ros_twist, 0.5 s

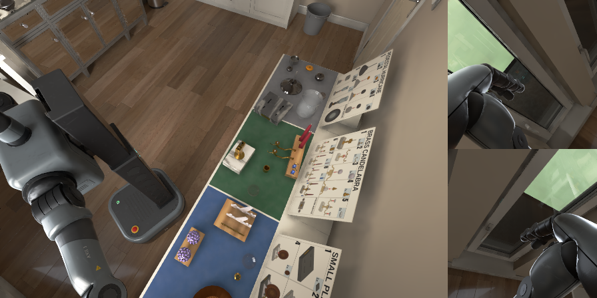R 554 69 368, 0 0 -100, 100 0 0, 96, tips 17 -13 122, 29 106 123, 6 107 125, -18 107 121. L 419 467 444, 0 0 -100, -100 0 0, 96, tips 17 13 122, 29 -106 123, 6 -107 125, -18 -107 121. Base. Camera -203 627 996, -29 -35 -89, -76 65 0

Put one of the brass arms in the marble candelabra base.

right_twist: {linear: {x: 0.000, y: 0.004, z: 0.000}, angular: {x: 0.00, y: 0.00, z: 0.00}}
right_gripper: {position: 0.096}
right_thumb: {thumb_x: 0.000, thumb_y: 0.000, thumb_z: 0.000}
right_index: {index_x: 0.000, index_y: 0.000, index_z: 0.000}
right_middle: {middle_x: 0.000, middle_y: 0.000, middle_z: 0.000}
right_ring: {ring_x: 0.000, ring_y: 0.000, ring_z: 0.000}
left_twist: {linear: {x: -0.002, y: 0.001, z: 0.000}, angular: {x: 0.00, y: 0.00, z: 0.00}}
left_gripper: {position: 0.096}
left_thumb: {thumb_x: 0.000, thumb_y: 0.000, thumb_z: 0.000}
left_index: {index_x: 0.000, index_y: 0.000, index_z: 0.000}
left_middle: {middle_x: 0.000, middle_y: 0.000, middle_z: 0.000}
left_ring: {ring_x: 0.000, ring_y: 0.000, ring_z: 0.000}
cmd_vel: {linear: {x: -0.233, y: -0.027}, angular: {z: 0.478}}
